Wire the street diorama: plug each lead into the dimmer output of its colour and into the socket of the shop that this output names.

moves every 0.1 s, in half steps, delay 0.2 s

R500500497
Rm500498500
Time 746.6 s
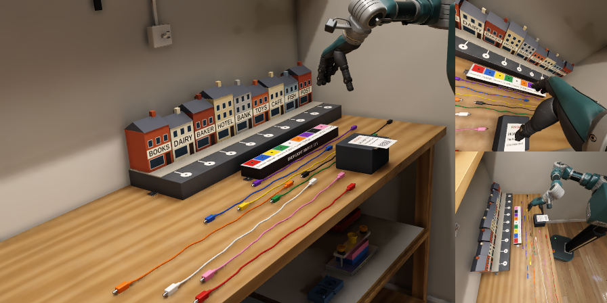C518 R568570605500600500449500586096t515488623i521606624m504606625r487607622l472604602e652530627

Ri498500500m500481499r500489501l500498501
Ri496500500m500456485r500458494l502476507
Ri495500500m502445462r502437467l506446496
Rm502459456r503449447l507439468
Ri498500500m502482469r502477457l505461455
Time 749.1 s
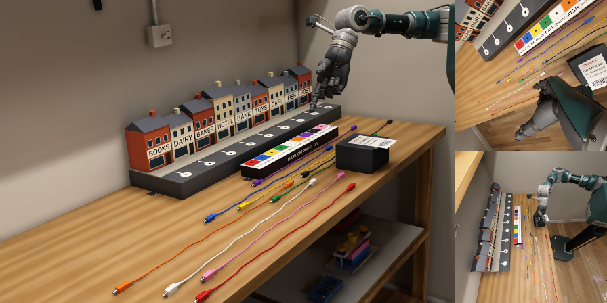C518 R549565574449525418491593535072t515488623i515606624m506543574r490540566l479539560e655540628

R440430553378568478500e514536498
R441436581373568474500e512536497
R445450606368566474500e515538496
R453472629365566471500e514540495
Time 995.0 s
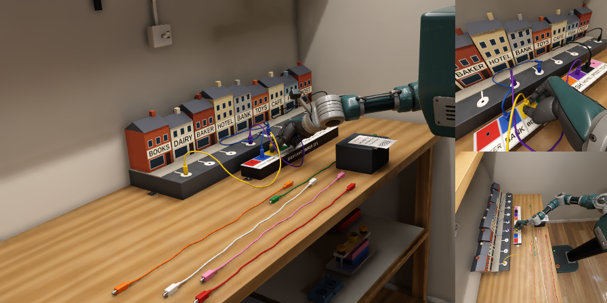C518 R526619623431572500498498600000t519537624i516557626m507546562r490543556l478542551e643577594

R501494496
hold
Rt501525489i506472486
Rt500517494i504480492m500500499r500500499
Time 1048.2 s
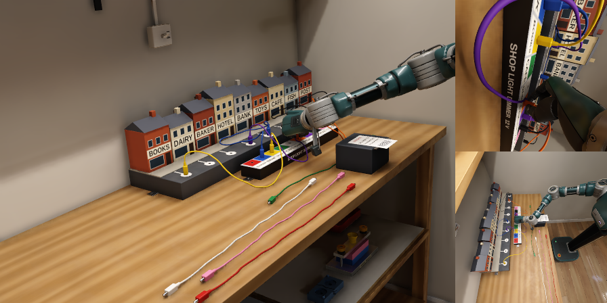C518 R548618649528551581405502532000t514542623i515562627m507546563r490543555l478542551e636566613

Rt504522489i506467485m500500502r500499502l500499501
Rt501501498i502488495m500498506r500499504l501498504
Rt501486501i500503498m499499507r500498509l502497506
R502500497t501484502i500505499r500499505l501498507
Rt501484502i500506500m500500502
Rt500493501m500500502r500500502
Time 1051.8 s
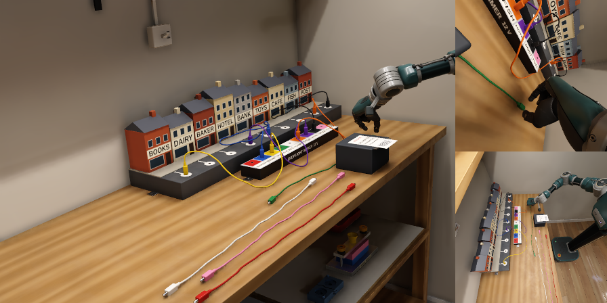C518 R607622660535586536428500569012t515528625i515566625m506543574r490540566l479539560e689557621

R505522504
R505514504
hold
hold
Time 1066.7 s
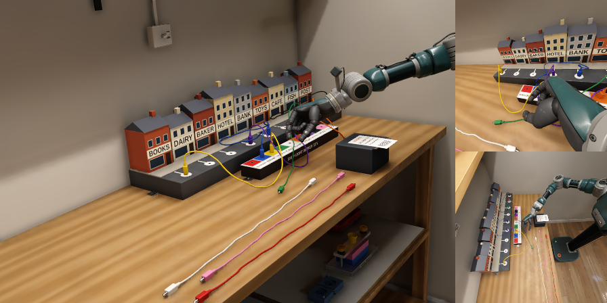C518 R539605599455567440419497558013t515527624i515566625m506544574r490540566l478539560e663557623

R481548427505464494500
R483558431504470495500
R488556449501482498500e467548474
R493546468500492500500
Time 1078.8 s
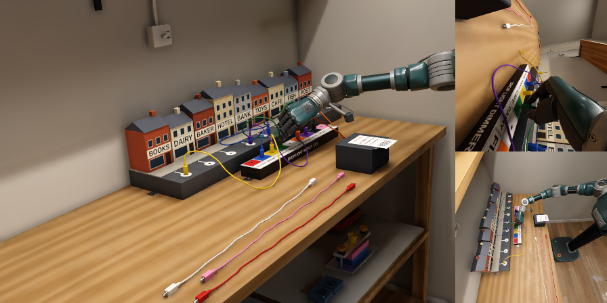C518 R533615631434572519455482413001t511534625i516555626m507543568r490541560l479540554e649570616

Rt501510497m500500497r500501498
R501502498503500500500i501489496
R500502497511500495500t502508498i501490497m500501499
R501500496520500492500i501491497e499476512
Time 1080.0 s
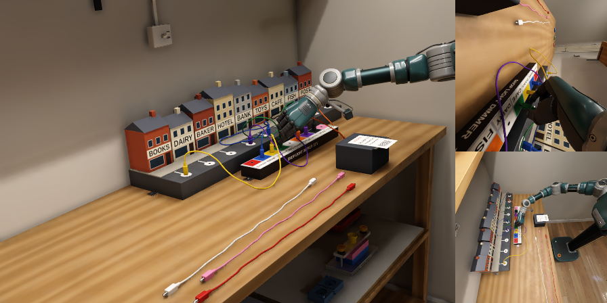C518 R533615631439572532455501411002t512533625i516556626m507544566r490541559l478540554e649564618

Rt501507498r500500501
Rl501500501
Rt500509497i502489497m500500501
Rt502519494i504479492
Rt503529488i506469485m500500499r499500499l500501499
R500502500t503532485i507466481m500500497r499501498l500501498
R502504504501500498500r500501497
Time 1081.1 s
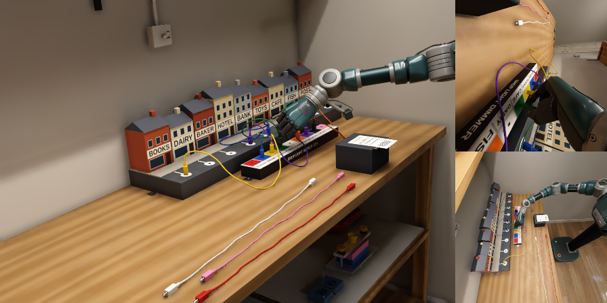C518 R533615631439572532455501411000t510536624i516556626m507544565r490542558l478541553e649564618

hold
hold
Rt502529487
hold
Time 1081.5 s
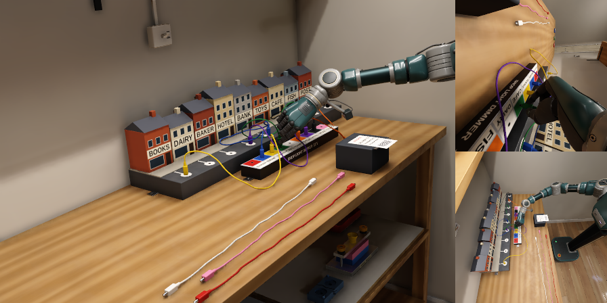C518 R533615631439572532455501411000t509536624i517556626m507545563r490543556l478542551e649564618

Rt502527488i505466481
R502500504t501520492i504473487
R502496501t503514495i503479491
R500496500t503511497i502483494
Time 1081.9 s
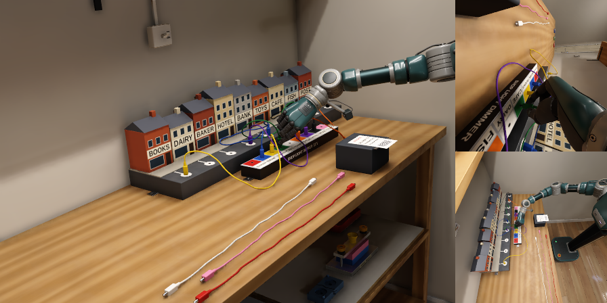C518 R533616631439573531455501411000t508537623i517556626m507545563r490543556l478542551e649564618

Rt504509498i503486495
R500496503495502504500t503508498i502489496
R502498504483502510500t503508498i501490497r499500501
R502500504475500514500t503507498i501492497m500500501r500499501l501499501
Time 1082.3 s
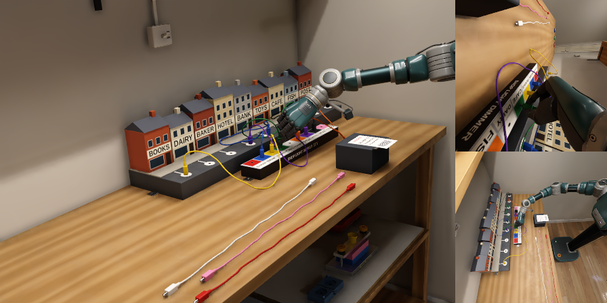C518 R533615631439573532455501411001t509534624i516556626m507545563r490543556l478542551e649564618

R502500501475500514500m500500502r500499502l501499502
R500500500480500510500t503506499i501492498m500499503r500499502
Ri500493498m500499503r500499503l500499502
Rm500499503l500499502
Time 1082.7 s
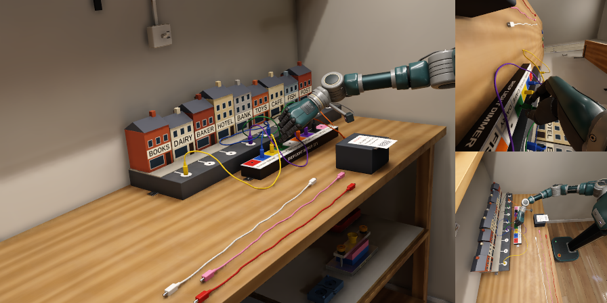C518 R533615632433571522455484412002t510534624i517556626m507545564r490542557l479541552e650569616

Rt503506499i501494498r500499502
Rm500500502l501500502
Rr500500501
Rr500500501
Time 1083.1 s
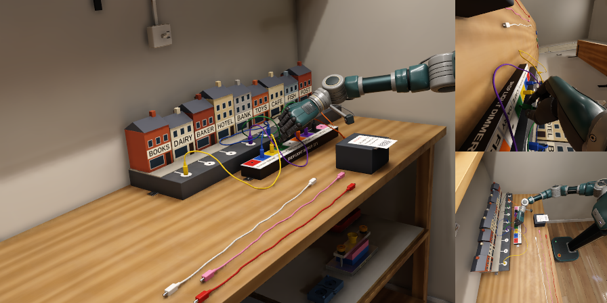C518 R533615632432571518455479413001t510533625i516555626m507543568r490541560l478540554e649571615

Rm500500501
Rr500500501
R502500497491500506500t504505499
R501502498476500512500
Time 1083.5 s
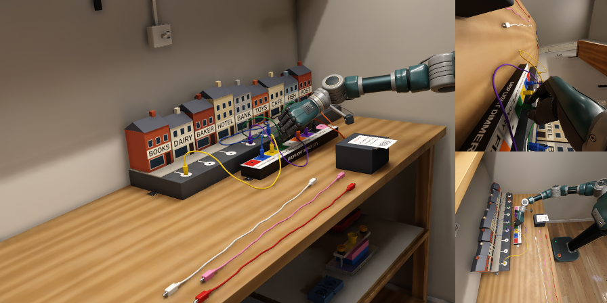C518 R533615632432571518455480413001t510533625i516555626m507543569r490541561l479540556e649571615

R503504500476500512500
R500506500
hold
R500504497
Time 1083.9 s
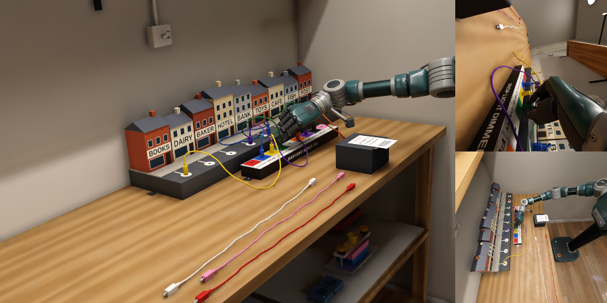C518 R533616631428568510457467416002t511533625i516555626m507543569r490541562l479540556e648574613

hold
hold
hold
R500502493512500494500t503506498i501494498
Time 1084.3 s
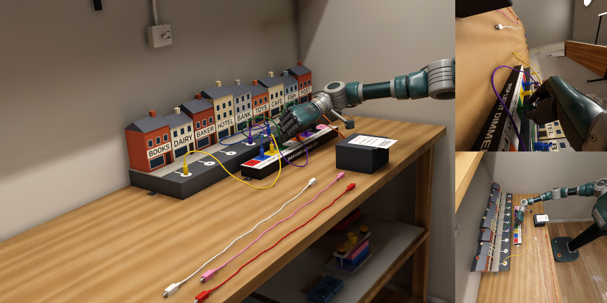C518 R533616632427568510457466416001t511533625i516555626m507543569r490541562l479540556e648575612

R500500490524500488500t502507498i501493498e507474517
R499498492531500485500r500500499
R501498496531500485500m500500499l500500499
R499498494531500485500
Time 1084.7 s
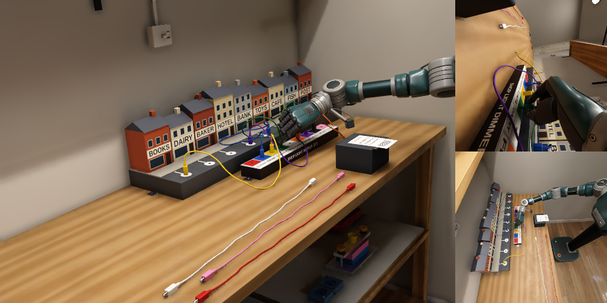C518 R533616631430570515456474414001t511533624i516555626m507543569r490541562l479540556e649572614

R501498496529500484500
R501498496520500490500
hold
hold
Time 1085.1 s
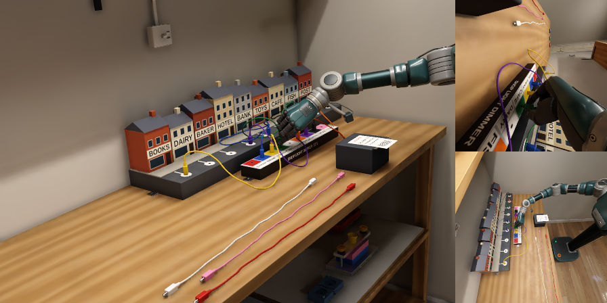C518 R533616631438572530455498411002t512533624i516556626m507543569r490541561l479540555e649566617

hold
hold
hold
R502500501488500506500
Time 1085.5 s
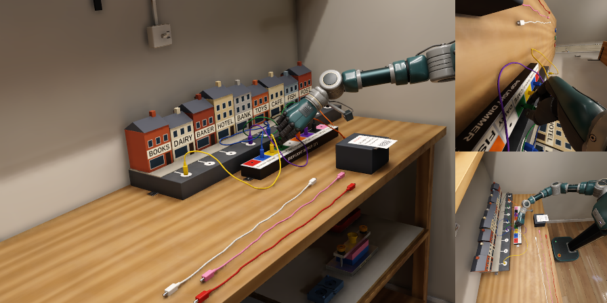C518 R533616631439572533455502411002t512533624i516556626m507543569r490541561l479540555e649564618

R502500504476500512500
R505500504469500515500
R503500502472500514500
R500500500483500510500
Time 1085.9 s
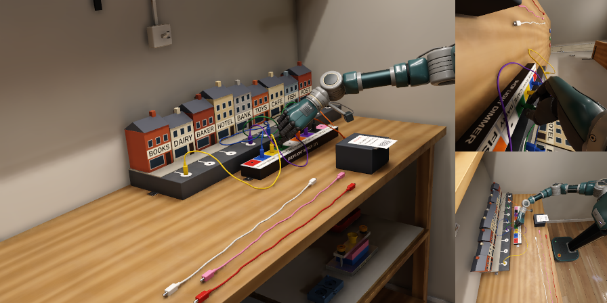C518 R533616631436572527455493411002t512533624i516556626m507543568r490541561l479540555e650567617

R500500497
hold
hold
hold
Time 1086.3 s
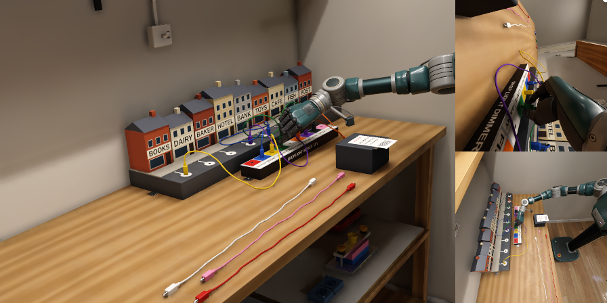C518 R534616632431570517456478413001t512533624i516556626m507543568r490541561l479540555e649572615

Rt501510498i502488496
Rt501516495i503482493m500501498r500501498l500500499
Rt502522492i504476489m500500497l500501498
R500502500t502520493i504477490m500500497r500500497
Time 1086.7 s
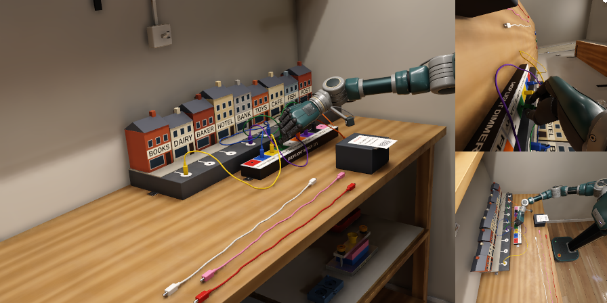C518 R534616632431570517456478413001t511534624i516556626m507543568r490541561l479540555e649572615

Rt502517495i504480492m500500497r499501497l500501498
Rt502519493i502478490l500501498
Rt503523492i504474488m500501498
Rt504526490i506471486r500501499
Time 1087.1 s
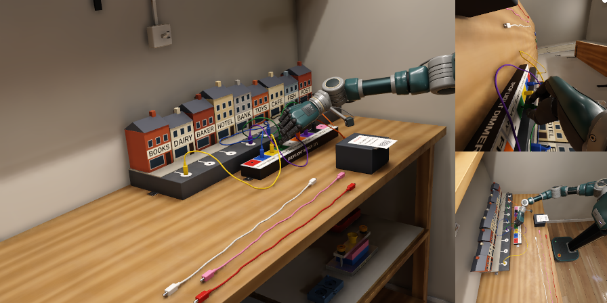C518 R533617631431570517456478413000t509535624i516555626m507544565r490542558l478541553e649572614

Rt504527489i504470484
Rt505529487i504467481
Ri506466480l500500499
R502500504504502498500i505467481
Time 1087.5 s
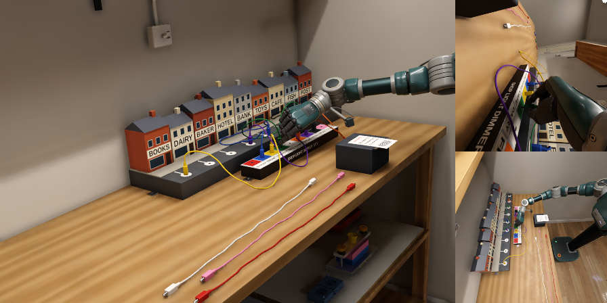C518 R533617631431570517456477413000t507536624i517555626m507545563r490543556l478542551e649572614

R502502504512502494500i505468482e497482510
R502502504520502490500
R499504504523502489500
R501504506525502489500
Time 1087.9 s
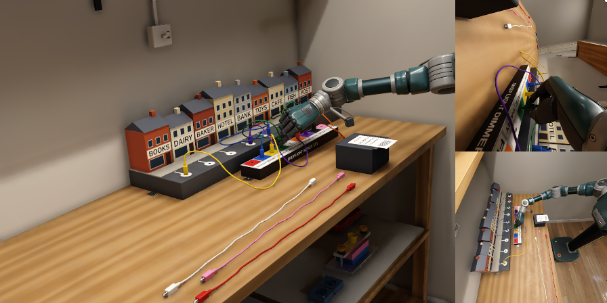C518 R533617631432571518456480413000t505537623i518553626m507545563r490543556l478542551e649571615

R500502507525502489500
R501502508521502491500
R502500511514502495500
R503500512
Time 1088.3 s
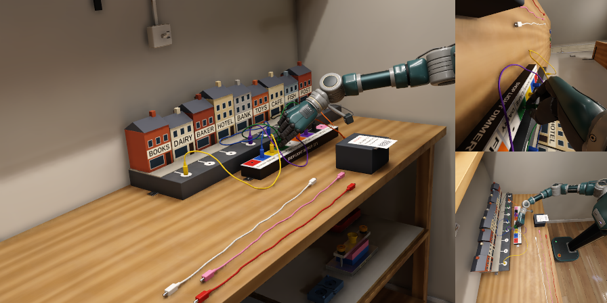C518 R533618630438573529455498411000t504538622i517554626m507545563r490543556l478542551e649566617

hold
hold
R502498511t509523491i505470484
R501498508t508517495i503477489m500500499
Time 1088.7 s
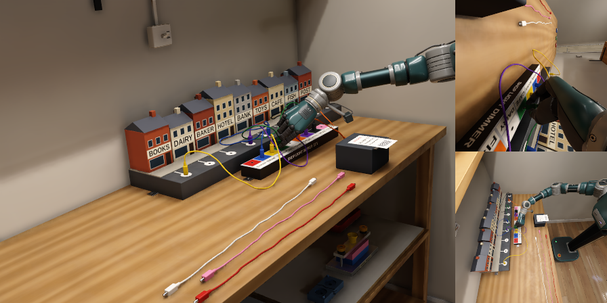C518 R533618630439573533455503411000t503538622i517554626m507545563r490543556l478542551e649565618

R501498506t507512497i502481492
R499498504t508510498i502485494
R501498506t508508498i500488495
R501496506503500500500t508506499i497491496
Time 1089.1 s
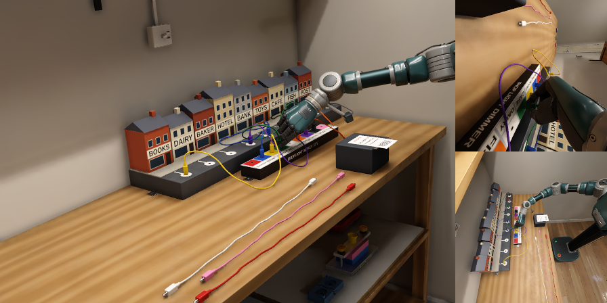C518 R533618630439572533455503411000t504538623i519554626m507545562r490543556l478542551e649564618

Rt508506499m500500501
Rt507506499i500491497l501500501
Rm500500502r500499501
Rt505507499i501491498m500500502r500499502l501499502
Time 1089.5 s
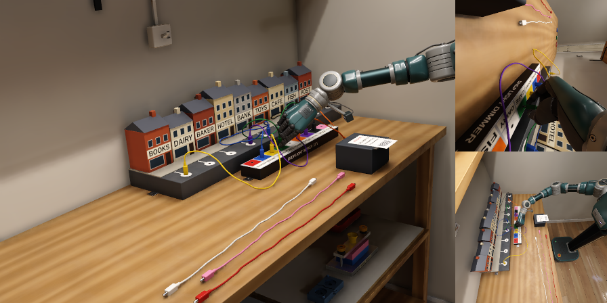C518 R533617631440572534455503411000t507535624i517555626m507545562r490543556l478542551e649564618

Rm500499502
Ri501492497m500499502r500499502l500499502
Rt504507498
Rt503509498i502490497
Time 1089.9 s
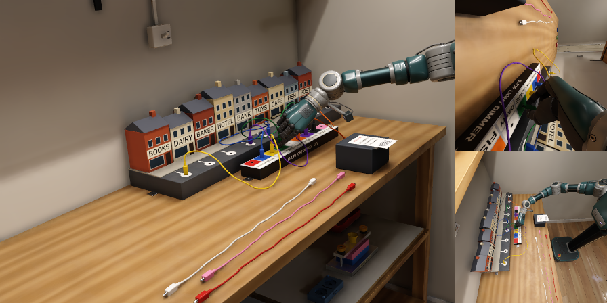C518 R533617631440572534454504411002t509533625i516556627m507545565r490542558l478541552e649564618

R501496498t503510498i502490497
R501494498m500501499r500501499l501500499
R501492498t503508498
R500488497t503509497
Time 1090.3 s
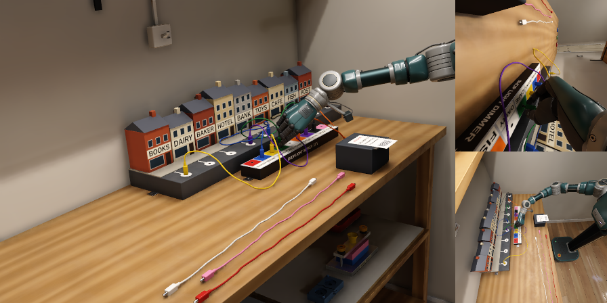C518 R533617631440572534455504411001t510534625i517556627m507544566r490542559l478541554e649564618

R500486497t503507498i500492497
R501486496t504506499i500493498m500499501r500499501l500500501
R501486496m500499502
R500488497l500500502
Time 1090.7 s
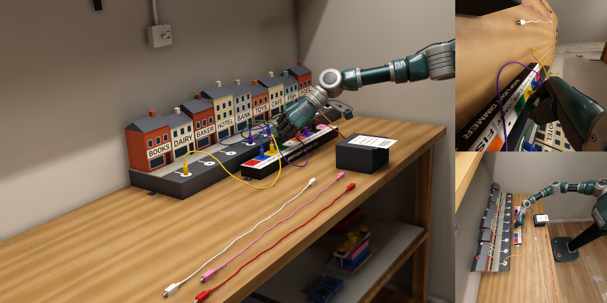C518 R533615631440572534454504411001t509534624i517555626m507545565r490542558l479541553e649563619

R500492497m500500502r500500501
hold
hold
R501492496493506500500
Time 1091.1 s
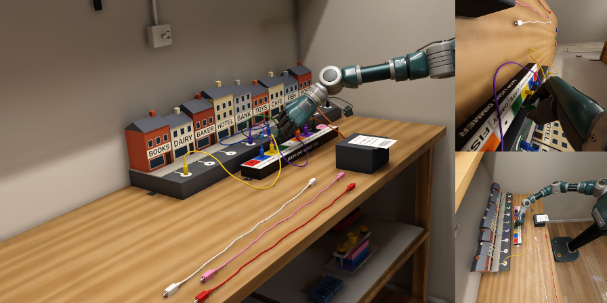C518 R533613631440572534454504411002t510533625i516555626m507544567r490542560l478540554e649562619

R501484496487512498500
R500474493480518498500
R499472487474522496500
R500472483471524496500e505484506
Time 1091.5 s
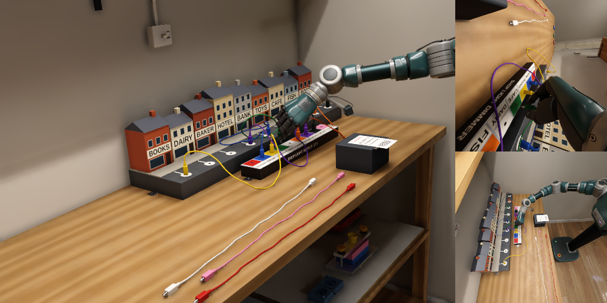C518 R533612631442574533451500413002t510533625i516555626m507544568r490542560l478541555e650562619

R501474481471526496500e507482507
R502476480471526496500e507484507
R502482477471526496500
R501484471470524498500
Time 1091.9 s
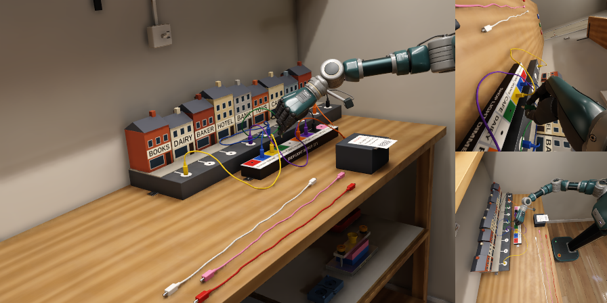C518 R533607628448581527437485424002t510533625i516555626m507544568r490542560l478541555e651558621

R502486467471524496500
R503490465471526496500
R503490465471526496500
R503496462471526496500
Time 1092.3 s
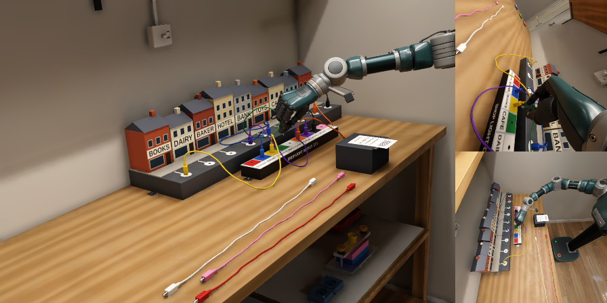C518 R534604623455587517424472441002t510533625i516555626m507544568r490542560l478541555e653555622

R504498461471526496500e503476507
R503502458468526497500e498472506
R505502459468526497500e496472505
R503504458469526495500e496482502
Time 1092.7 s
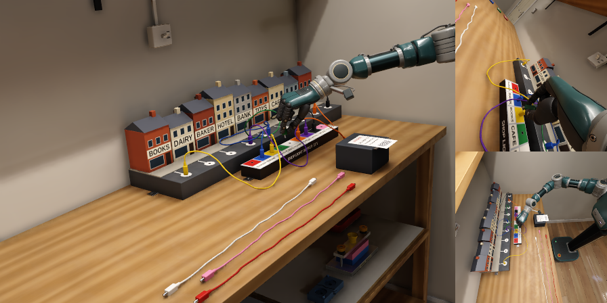C518 R534603615459591507414464463002t510533625i516555626m507544568r490542560l478541555e655551623

R505506456471526496500
R504510454471526496500
R506514455469526495500
R503514458469526495500
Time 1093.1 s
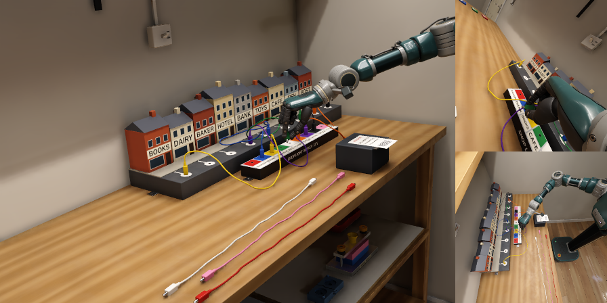C518 R535604607461592494409461488002t510533625i516555626m507544568r490542560l478541555e654548624

R504514461470526498500
R503516462471526499500
R504520464471526496500
R503522465471526496500
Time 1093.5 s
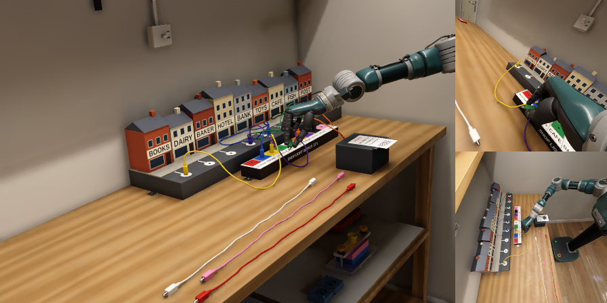C518 R536607598461590481408463513002t510533625i516555626m507544568r490542560l478541555e657561621

R505524466471526496500
R503526468471526496500
R503526472471526496500
R503528475471526496500
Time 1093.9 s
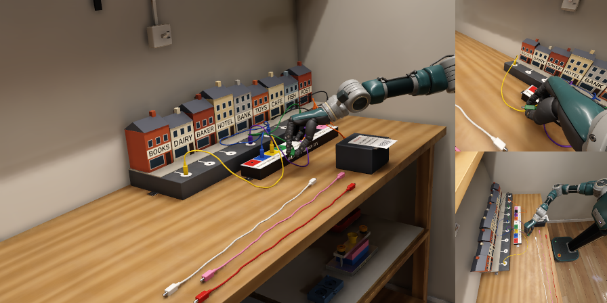C518 R536612591459586470412471537002t510533625i516555626m507544568r490542560l478541555e659573616

R502530480471526496500
R503532482471526496500
R503534485472524497500
R503532490475522497500e506532475
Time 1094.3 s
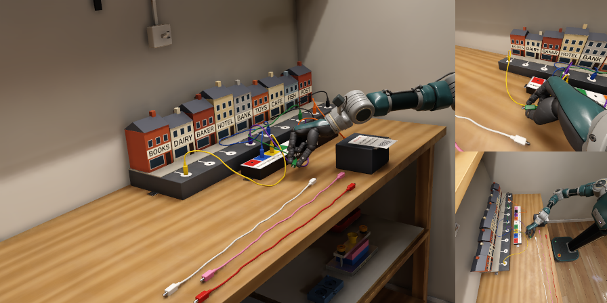C518 R537618586454579460420484558001t510533625i516555626m507544568r490542560l478541555e660584609

R501528491480520498500e502524480
R500526493486514499500e502518484
R502524494493506500500t504508498i502491497m500500499e503514485
R502514497497502500500r500500499l500500499
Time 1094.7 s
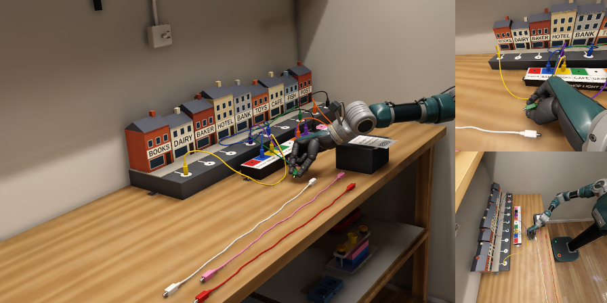C518 R537624584449572454431497572001t509534625i516555627m507544568r490542560l478541555e661591603

R501506496t504509498i502489496m500500498r500500498
Rl500501498
R500502497501500498500m500501498r500501498
hold
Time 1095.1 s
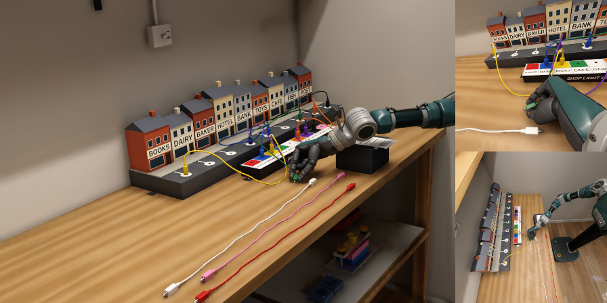C518 R537627584447570452433500574000t508535624i517556627m507544567r490542559l478540554e662593601

hold
Rt503506499i500492498
R501500496t501502499i500497499
R501498496t500499500i500501500
